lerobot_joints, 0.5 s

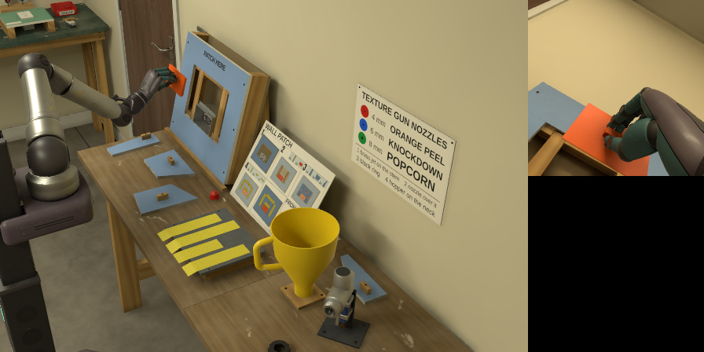R joints -79 67 -46 94 54 -68 7, 600 407 359, 95 22 -20, 19 6 98, 6, tips 15 31 124, 20 53 126, 4 52 125, -13 51 122, -27 49 109. Torso joints 835. Base. Camera -231 -1685 1334, 43 73 -53, 86 -50 1
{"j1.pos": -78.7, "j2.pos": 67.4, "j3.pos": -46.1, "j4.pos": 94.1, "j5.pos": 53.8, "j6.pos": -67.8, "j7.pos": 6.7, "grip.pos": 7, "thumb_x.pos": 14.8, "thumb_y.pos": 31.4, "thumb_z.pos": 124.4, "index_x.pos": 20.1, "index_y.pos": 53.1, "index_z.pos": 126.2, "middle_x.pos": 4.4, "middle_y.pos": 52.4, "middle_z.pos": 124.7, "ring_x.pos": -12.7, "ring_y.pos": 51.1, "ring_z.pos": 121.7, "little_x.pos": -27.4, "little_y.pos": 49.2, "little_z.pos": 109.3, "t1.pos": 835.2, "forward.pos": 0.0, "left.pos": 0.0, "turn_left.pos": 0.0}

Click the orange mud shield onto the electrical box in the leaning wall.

{"j1.pos": -76.3, "j2.pos": 73.3, "j3.pos": -43.5, "j4.pos": 90.9, "j5.pos": 55.8, "j6.pos": -70.6, "j7.pos": 7.9, "grip.pos": 0, "thumb_x.pos": 15.9, "thumb_y.pos": 54.3, "thumb_z.pos": 116.5, "index_x.pos": 19.6, "index_y.pos": 38.4, "index_z.pos": 120.1, "middle_x.pos": 4.7, "middle_y.pos": 46.6, "middle_z.pos": 121.8, "ring_x.pos": -12.1, "ring_y.pos": 48.4, "ring_z.pos": 120.8, "little_x.pos": -27.4, "little_y.pos": 49.8, "little_z.pos": 109.3, "t1.pos": 835.1, "forward.pos": 0.0, "left.pos": 0.0, "turn_left.pos": 0.0}
